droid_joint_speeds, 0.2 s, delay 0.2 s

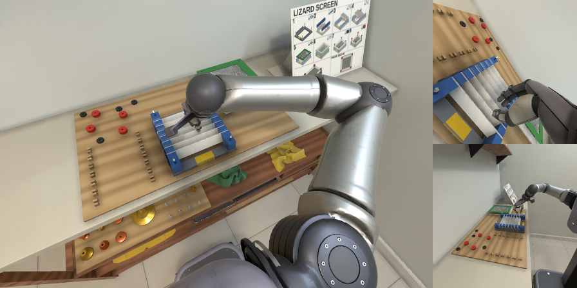R joints 104 62 90 130 -111 -86 66, 443 -133 1015, -4 -9 -100, 100 2 -4, 14, tips 13 26 104, 20 52 105, 5 53 105, -8 34 55. Torso joints 754. Base. Head -27 56. Camera 115 -33 1415, 51 -25 -83, -45 -89 0

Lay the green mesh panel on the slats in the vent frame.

[0.00, -0.05, -0.01, -0.03, -0.01, -0.01, 0.02, 0.82, 0.000, 0.000, 0.000, 0.000, 0.000, 0.000, 0.000, 0.000, 0.000, 0.000, 0.000, 0.000, 0.000, -0.155, -0.157, 0.00, 0.00, 0.00]
